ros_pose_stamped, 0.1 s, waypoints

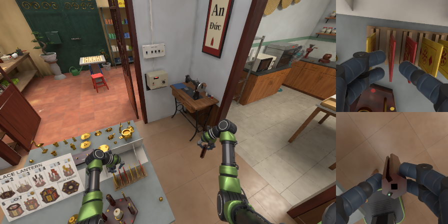R 625 -310 1135, 17 -3 -98, -18 -98 0, 19, tips 0 -18 145, 12 17 146, -12 20 146. L 630 288 977, 13 5 -99, 36 -93 0, 16, tips 0 17 146, 12 -16 146, -12 -16 147. Base. Head -6 38. Camera 121 -10 1841, 78 -9 -62, -11 -99 0
right_pose: {position: {x: 0.6252, y: -0.3096, z: 1.1351}, orientation: {x: 0.992, y: -0.089, z: 0.087, w: 0.008}}
right_gripper: {position: 0.0189}
right_thumb: {thumb_x: 0.0000, thumb_y: -0.0176, thumb_z: 0.1450}
right_index: {index_x: 0.0115, index_y: 0.0170, index_z: 0.1459}
right_middle: {middle_x: -0.0115, middle_y: 0.0200, middle_z: 0.1464}
left_pose: {position: {x: 0.6297, y: 0.2878, z: 0.9766}, orientation: {x: -0.981, y: -0.182, z: -0.070, w: 0.010}}
left_gripper: {position: 0.0157}
left_thumb: {thumb_x: 0.0000, thumb_y: 0.0171, thumb_z: 0.1456}
left_index: {index_x: 0.0115, index_y: -0.0156, index_z: 0.1464}
left_middle: {middle_x: -0.0115, middle_y: -0.0158, middle_z: 0.1469}
base: {forward: 0.0000, left: 0.0000, turn_left: 0.000}
head: {pan: -0.110, tilt: 0.660}

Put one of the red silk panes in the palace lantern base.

right_pose: {position: {x: 0.6258, y: -0.3096, z: 1.1350}, orientation: {x: 0.992, y: -0.089, z: 0.087, w: 0.010}}
right_gripper: {position: 0.0046}
right_thumb: {thumb_x: 0.0000, thumb_y: -0.0101, thumb_z: 0.1427}
right_index: {index_x: 0.0115, index_y: 0.0128, index_z: 0.1448}
right_middle: {middle_x: -0.0115, middle_y: 0.0110, middle_z: 0.1435}
left_pose: {position: {x: 0.6292, y: 0.2828, z: 0.9616}, orientation: {x: -0.981, y: -0.182, z: -0.069, w: 0.010}}
left_gripper: {position: 0.0161}
left_thumb: {thumb_x: 0.0000, thumb_y: 0.0174, thumb_z: 0.1457}
left_index: {index_x: 0.0115, index_y: -0.0161, index_z: 0.1471}
left_middle: {middle_x: -0.0115, middle_y: -0.0162, middle_z: 0.1470}
base: {forward: 0.0000, left: -0.0001, turn_left: 0.000}
